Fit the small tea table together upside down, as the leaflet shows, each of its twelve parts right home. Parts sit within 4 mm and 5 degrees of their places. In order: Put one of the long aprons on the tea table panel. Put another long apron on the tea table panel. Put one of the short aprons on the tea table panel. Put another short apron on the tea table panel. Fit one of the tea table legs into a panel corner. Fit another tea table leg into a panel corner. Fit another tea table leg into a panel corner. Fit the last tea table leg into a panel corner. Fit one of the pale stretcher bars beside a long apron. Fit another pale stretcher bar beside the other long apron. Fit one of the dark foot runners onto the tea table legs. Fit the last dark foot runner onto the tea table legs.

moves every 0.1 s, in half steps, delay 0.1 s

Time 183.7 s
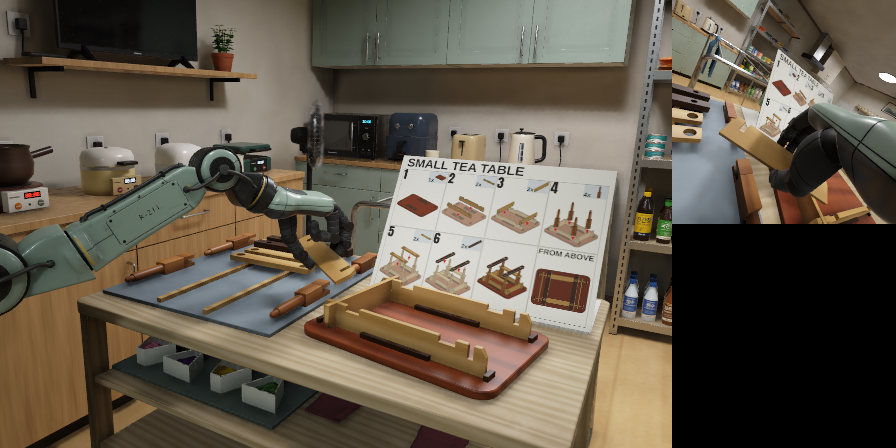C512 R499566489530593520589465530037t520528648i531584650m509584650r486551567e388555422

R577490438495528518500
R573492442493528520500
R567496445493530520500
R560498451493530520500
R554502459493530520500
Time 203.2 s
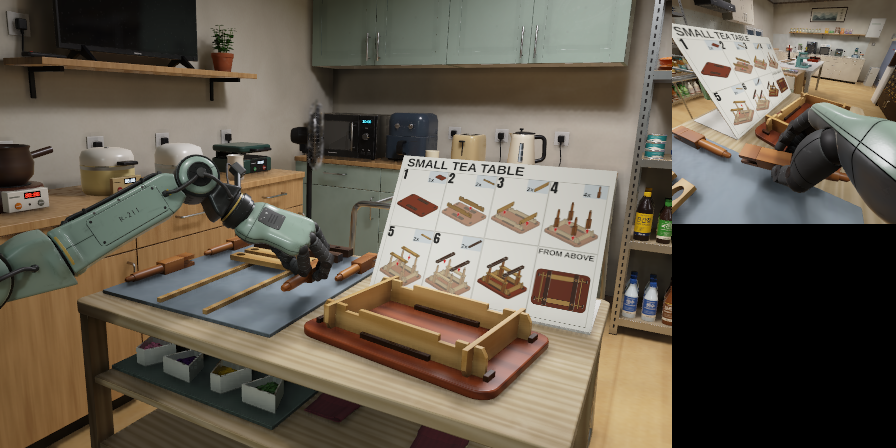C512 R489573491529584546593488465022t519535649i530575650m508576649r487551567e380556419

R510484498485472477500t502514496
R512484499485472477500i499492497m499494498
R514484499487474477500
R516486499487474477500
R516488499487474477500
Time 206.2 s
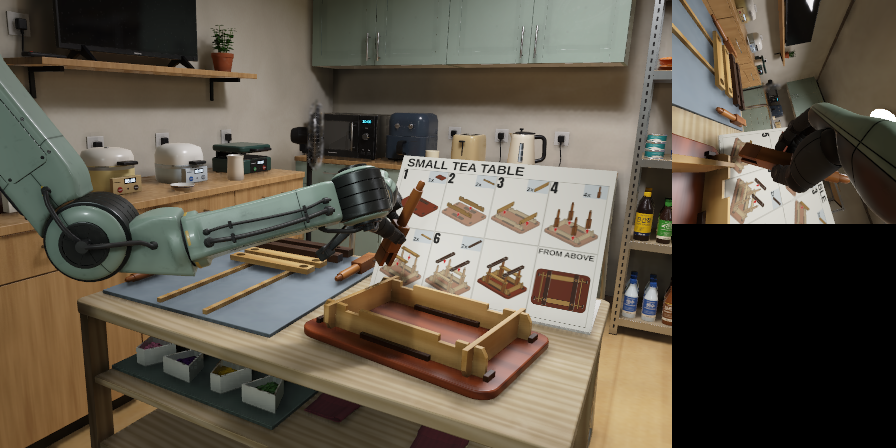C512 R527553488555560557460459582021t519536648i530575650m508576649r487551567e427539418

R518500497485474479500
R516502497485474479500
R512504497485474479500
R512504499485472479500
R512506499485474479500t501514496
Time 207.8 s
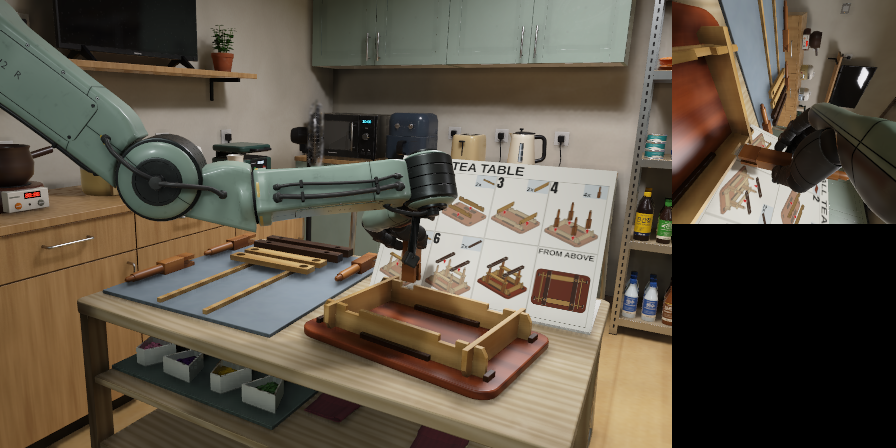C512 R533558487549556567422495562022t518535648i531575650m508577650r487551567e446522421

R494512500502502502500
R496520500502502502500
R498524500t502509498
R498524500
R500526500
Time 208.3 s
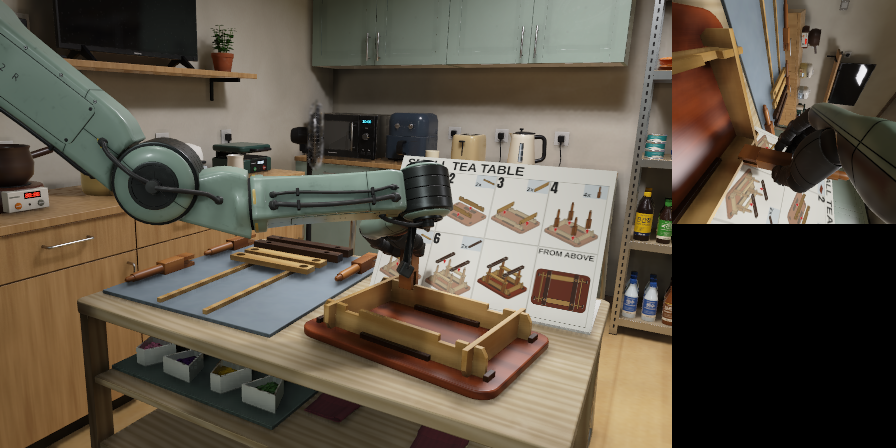C512 R533562487549556566423493563022t518535648i531575650m508577650r487551567e445523421

R500528498
R500524498t502510498i499494498
R498520500
R500512500
R500508500
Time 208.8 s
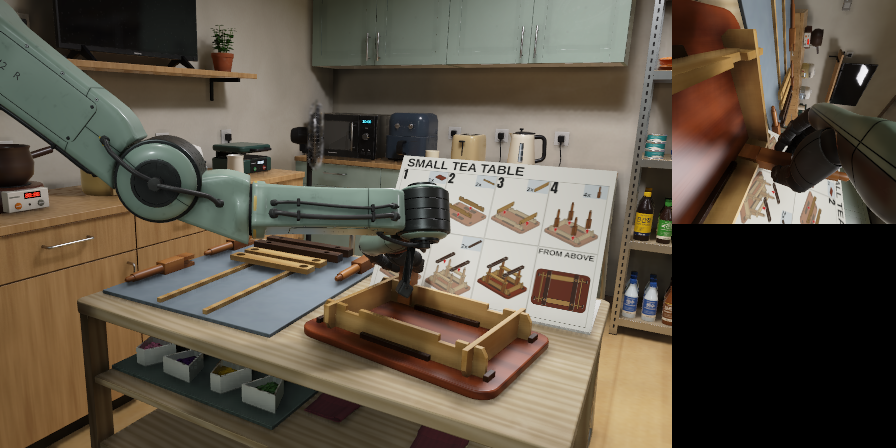C512 R533569487549556566423493563022t519535649i531575650m508577650r487551567e446522421

hold
hold
hold
Rt502507498i499496499m500497499
Rt501502500i500498500m500499500
Rt500499500i500501500m500501500
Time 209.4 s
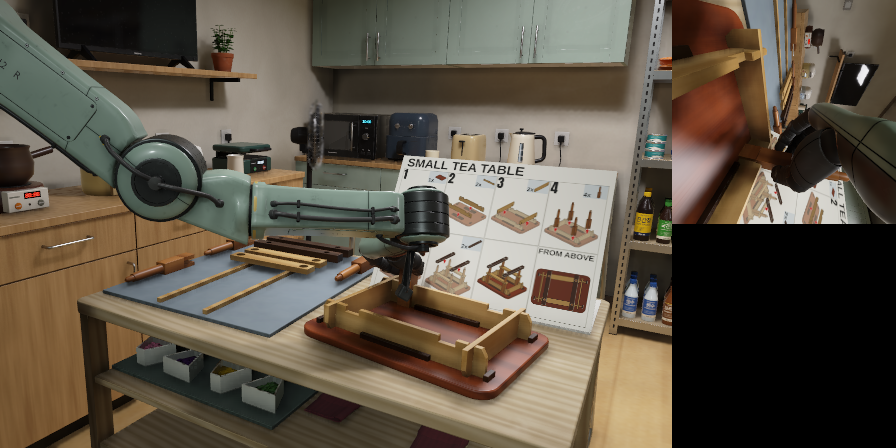C512 R533570487549556566423493563022t519535649i531575650m508577650r487551567e446522421

hold
Ri500501500m500501500
Rt500499500i500501500m500501500
Rt500497500i500503500m500503500
Rt501494500i500507500m500506500r500499503
Rt501496500m500505500r500497507
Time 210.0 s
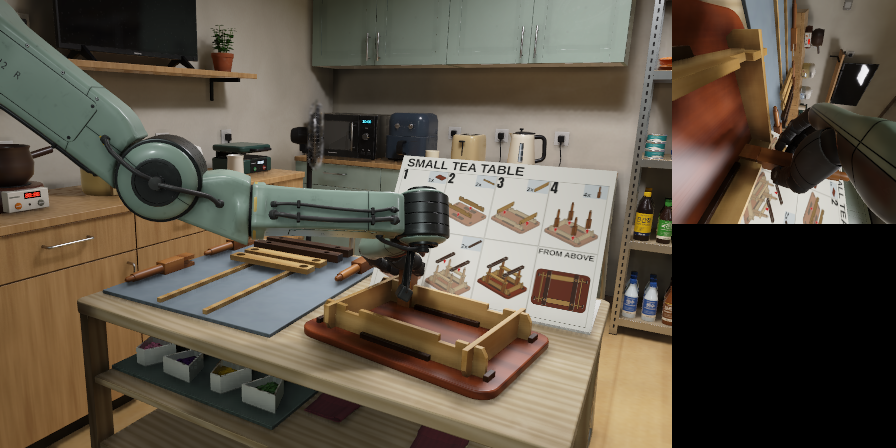C512 R533570487549556566423493563029t518532649i531578650m508580650r487551567e446522421

Rr500497508
Rr500499507
Rr500500505
hold
Rr500500502
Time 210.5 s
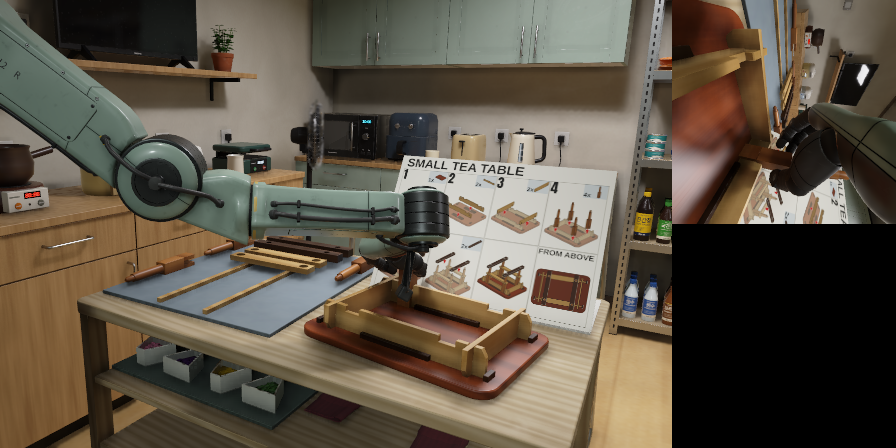C512 R533570487549556566423493563036t519528649i531584650m508584650r487548577e446522421

hold
hold
R494494496
R489488489
R479480481
R469472476t500501500i500499500m500499500
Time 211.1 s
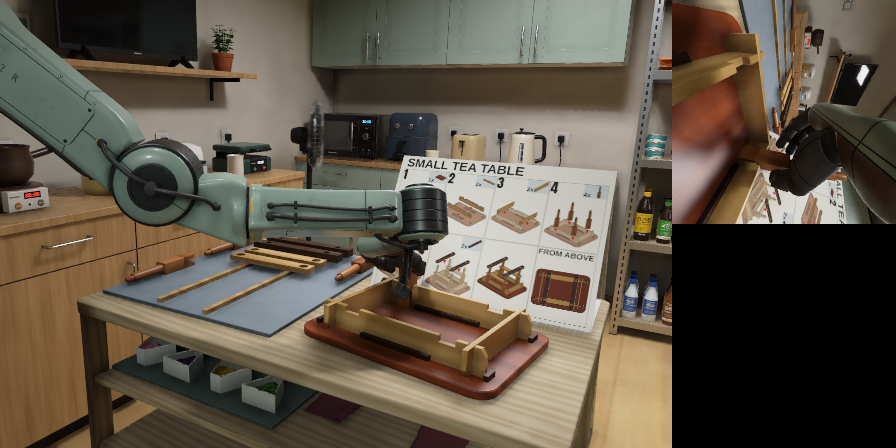C512 R531569486549557566423493563037t519528649i531584650m508584650r487548579e444524420

R451478488498496500500
R434486507494494500500m500499500
R419496528494492498500
R408504542494492498500
R404508547494492500500
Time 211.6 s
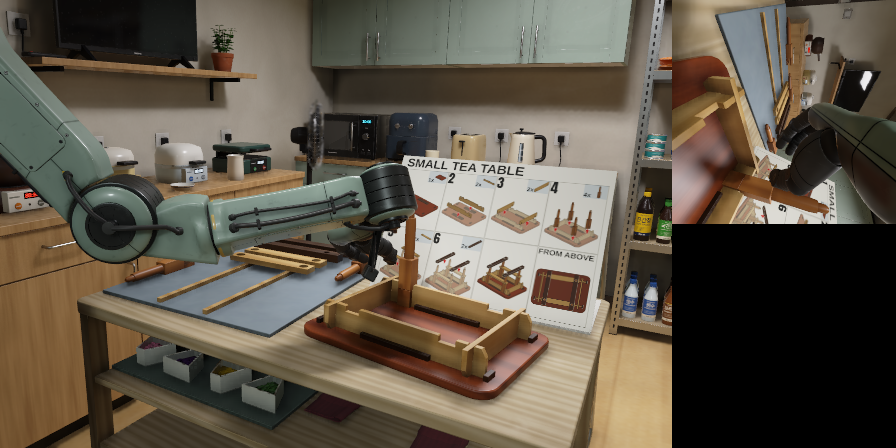C512 R516564485548558566421497561035t519529649i531583650m508583650r487548579e431537419

R402506547494492500500
R404508547494494502500
R404508547494494504500
R404508547494494504500
R404506547494496504500
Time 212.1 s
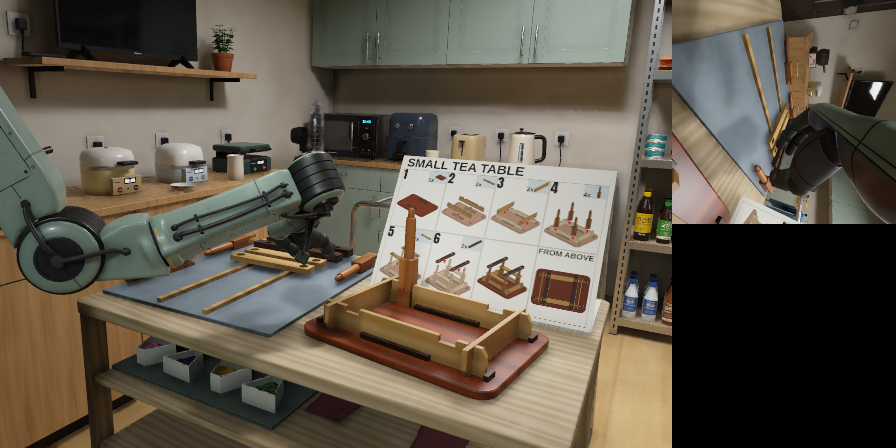C512 R486566498544564563417501556035t519529649i531583650m508583650r487548579e408549423

R406506547494496506500
R404506545496496506500
R404508545496498506500
R406508547494498506500
R404506547494496506500
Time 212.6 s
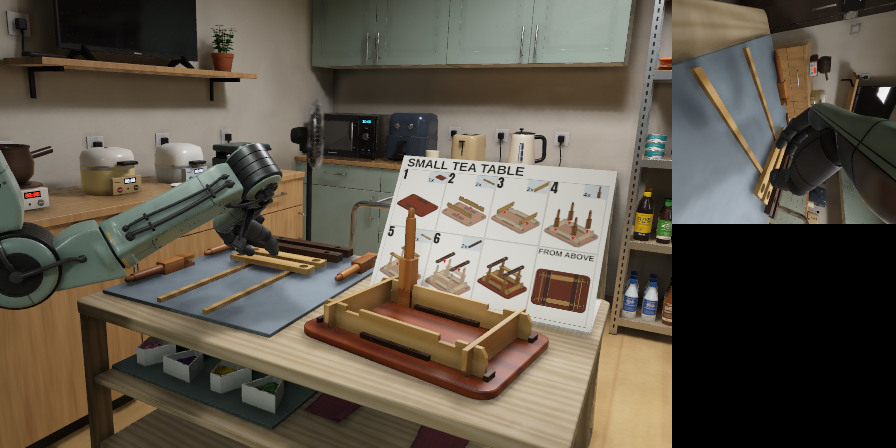C512 R462568509540569560416501555035t519529649i531583650m508583650r487548579e394553424

R404506547494496506500
R406506545494496506500
R406506545492496508500
R406506545492496508500
R406508545490494509500
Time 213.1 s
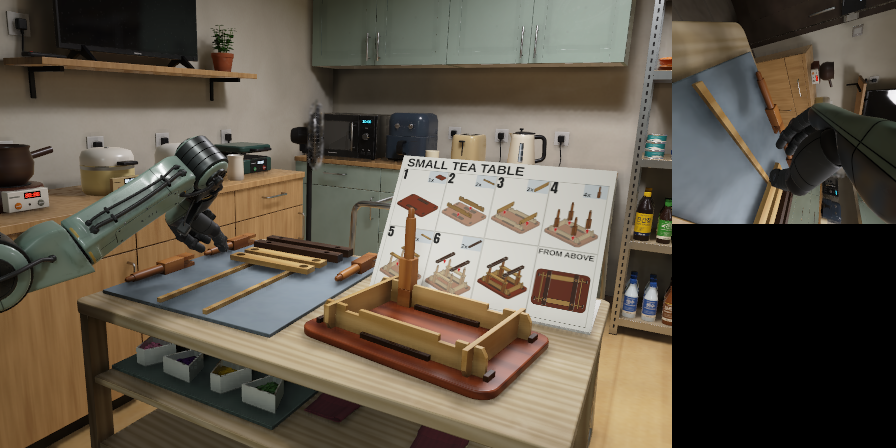C512 R435570522535575555415501553035t519529649i531583650m508583650r487548579e384555424

R410508546490494509500
R420510542490496509500
R441516529492496508500
R463522518496496506500
R484522509498498504500
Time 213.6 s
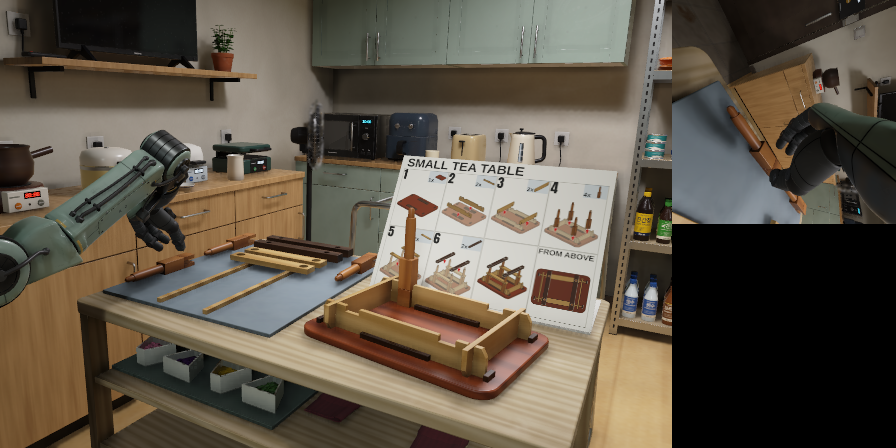C512 R411574532528583548413501549035t519529649i531583650m508583650r487548579e380555427

R496516502
hold
R502502498
hold
hold
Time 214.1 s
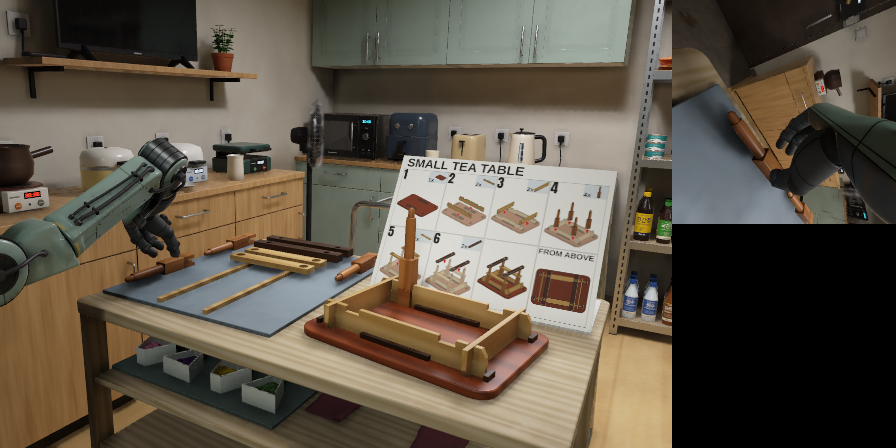C512 R409577533526584547413500549035t519529649i531583650m508583650r487548579e380555426

R500510500
R500520500500498500500
R500528498
R500528498
R500522500
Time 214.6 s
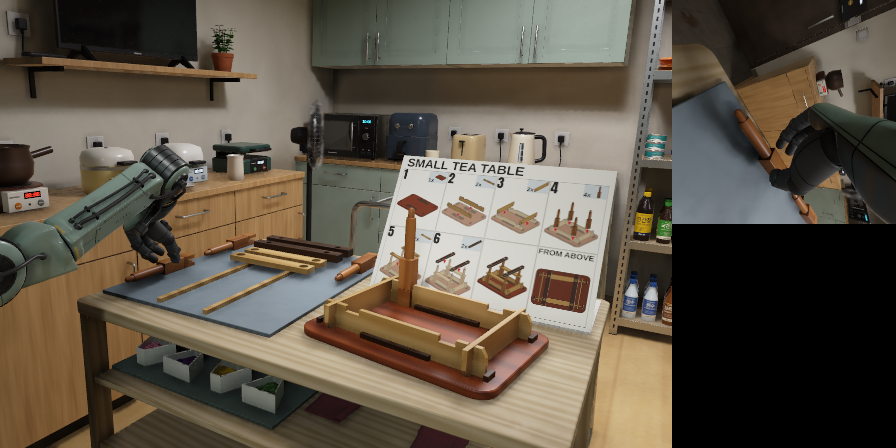C512 R409581533526584548412500548035t519529649i531583650m508583650r487548579e379556426

R500512500
R500506500
hold
hold
Rt500502500i500497500m500498500
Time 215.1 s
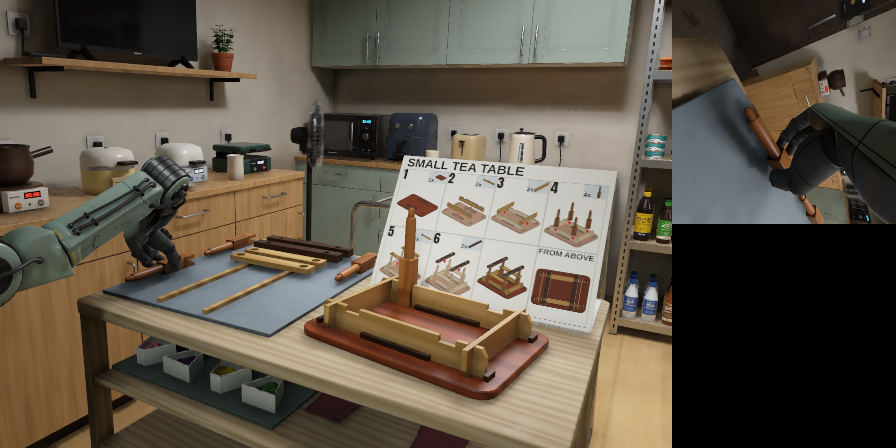C512 R409585533526584548412500548035t519529649i531583650m508583650r487548579e379556425

Rt500505500i500494500m500495500
Rt500505500i500494500
Rt500505500i500498500m500495500
Rt500504500m500495500
Rt500500499i499496499m500499500
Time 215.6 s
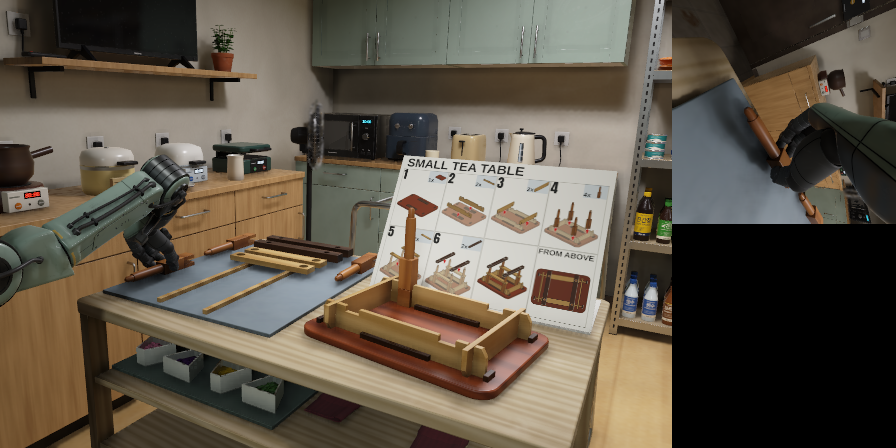C512 R409585533526584548412500548025t519534649i531580651m508578650r487548579e379556425

Rt501505498i499493498m500498498r500500499
Rt501511497i499490498m500496498r500500496
Rt501515496i499489497m500493497
R502494498t501513497r500500496
R502488498r500500497
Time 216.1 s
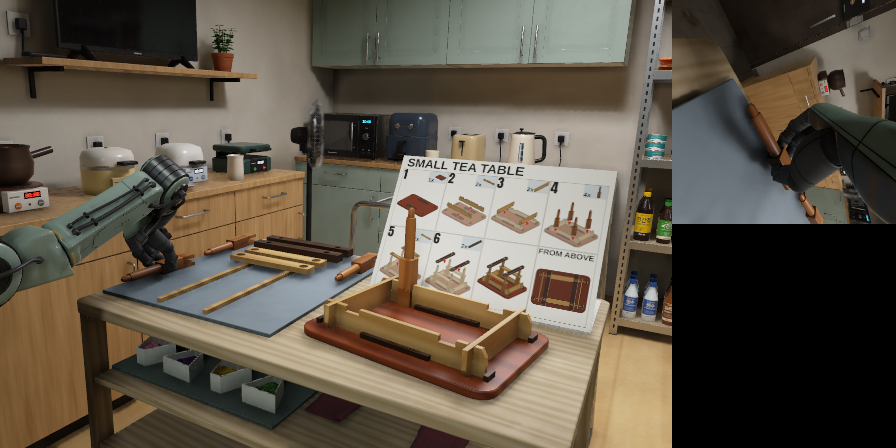C512 R409585533526584548412500548021t520537648i531579651m508577649r487548576e379556425

R502472500r500500497
R500460500r500501497
R498460500r500501497
R500468500
R500484500r500501497
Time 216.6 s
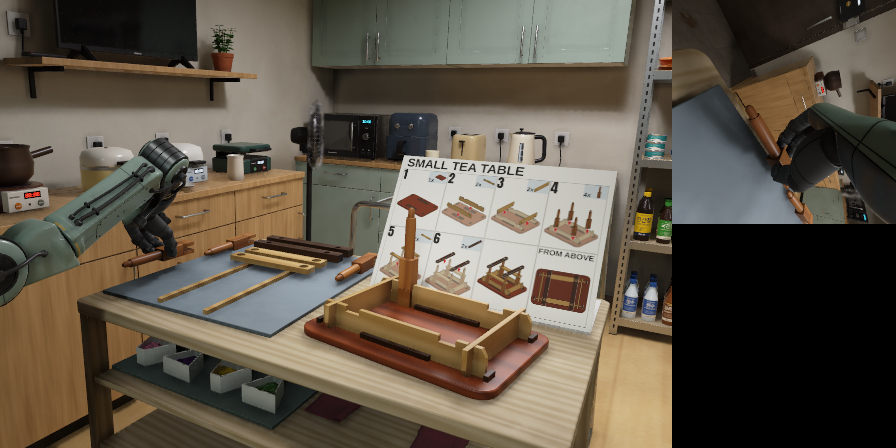C512 R409576533526584548412500548021t520536648i531577650m508577649r487549571e380555426

R500496500
hold
Rr500502499
R500498500
R504494498502502502500
R508490496506508504500
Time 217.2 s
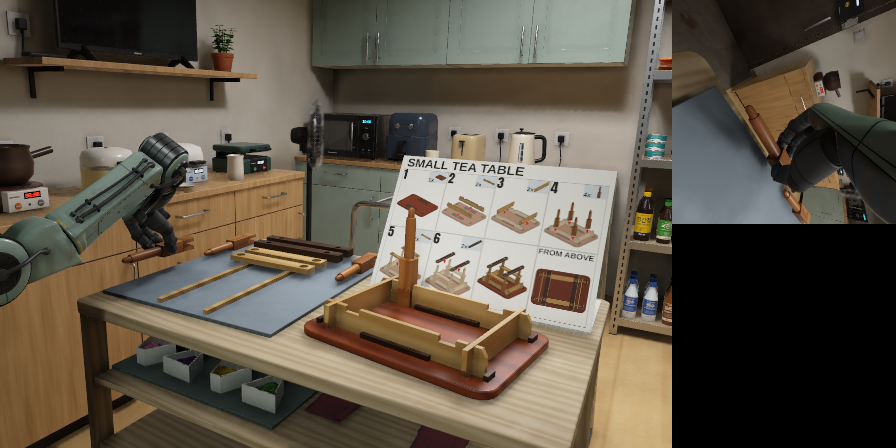C512 R409575533526584548412500548021t520536648i531577650m508577649r487552568e380555427

R514484491510516506500
R521476487514522509500
R527470485517526511500
R529470483519530511500
R531468483519532511500
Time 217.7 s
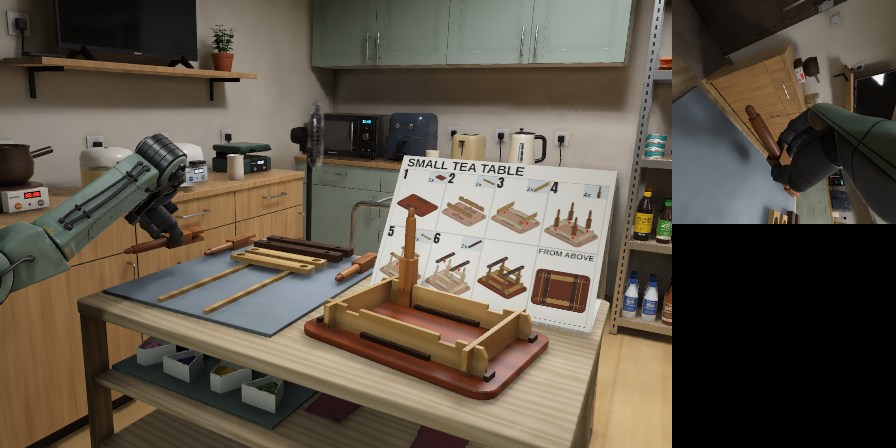C512 R416568530529580553426484565021t520536648i531577650m508576649r487552568e376557419

R529468485519530511500
R529468485517530511500
R531470483517530511500
R535472480519530511500
R541474478519530511500
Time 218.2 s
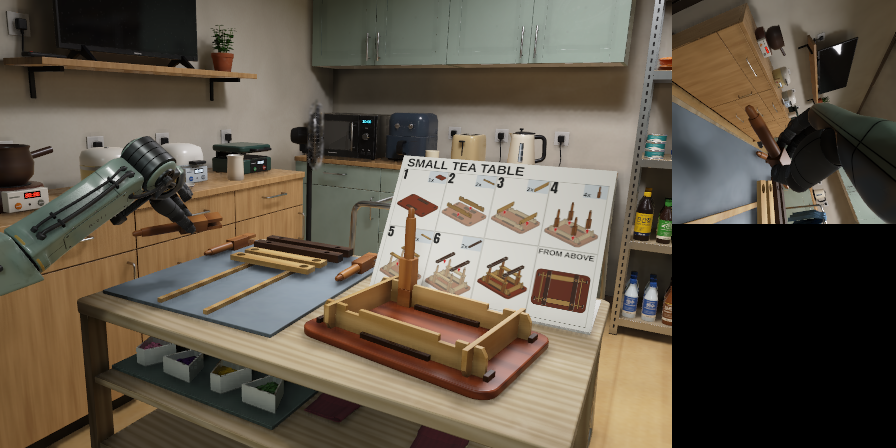C512 R424560526535575557447466578021t520536648i531577650m508576649r487552568e372557413

R545478476519530511500
R549480476519530513500
R549480476519530513500
R549480474517532511500
R549480474517532511500
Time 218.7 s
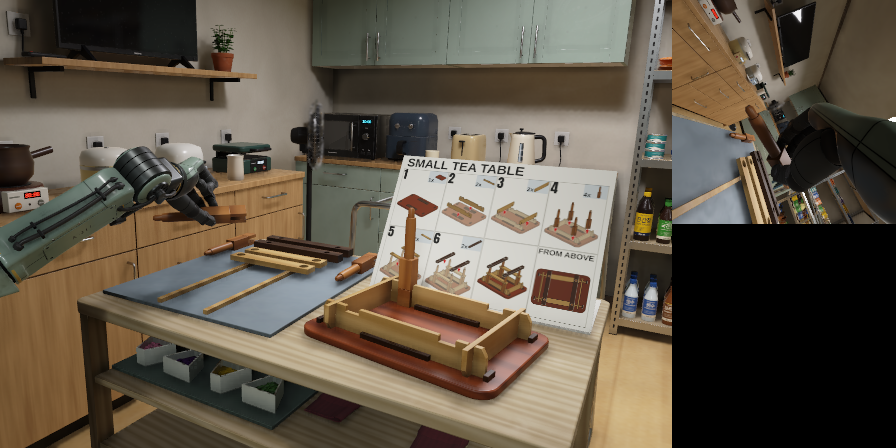C512 R438553520542569559477446581021t520536648i531577650m508576649r487552568e366557407

R549482474517530511500
R553482473517530511500
R557482473519532511500
R563484471519532511500
R568486467517530511500
